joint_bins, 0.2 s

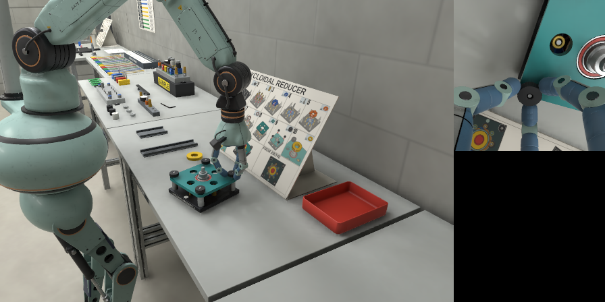R joints 61 48 93 7 37 -145, 255 -480 870, 0 0 -100, 19 98 0, 23, tips 0 -19 147, 17 10 147, -17 10 147. Torso joints 318. Base. Camera -309 -1064 1305, 62 66 -42, 73 -68 0

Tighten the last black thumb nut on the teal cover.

128 128 128 127 129 219 10 128 135 124 120 124 123 136 123 123 128 128 128 128
